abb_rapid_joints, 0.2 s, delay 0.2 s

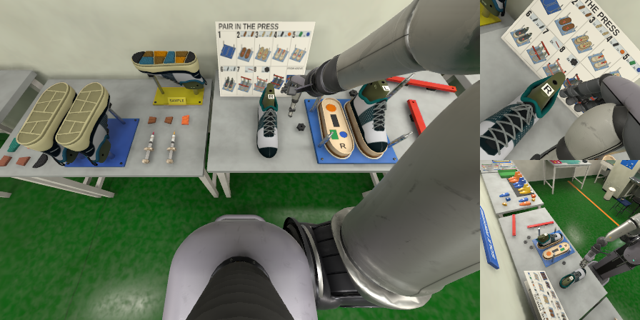R joints 162 0 -9 120 -108 19 105, 489 -153 1050, -2 17 -98, 100 10 0, 81, tips 13 -10 103, 18 89 104, 3 90 105, -11 90 102. Torso joints 792. Base. Head 0 66. Camera 110 -2 1441, 41 0 -91, 0 -100 0
MoveAbsJ [161.7,0.0,-8.7,120.3,-108.0,19.3,105.3], vmax, fine, tool0;
g_MoveTo 80.6;
Set_thumb [12.5,-10.2,103.3];
Set_index [17.5,88.8,104.3];
Set_middle [3.4,89.8,105.4];
Set_ring [-10.7,90.0,102.5];
Set_torso [791.8];
Set_base [0.0,0.0,0.0];
Set_head [0.0,65.9];

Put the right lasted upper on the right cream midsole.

MoveAbsJ [159.9,-7.7,-2.7,121.3,-81.0,2.1,113.2], vmax, fine, tool0;
Set_thumb [12.4,-9.9,103.3];
Set_index [17.4,88.2,104.7];
Set_middle [3.4,90.0,105.4];
Set_base [0.0,-0.1,0.0];
Set_head [0.1,65.9];
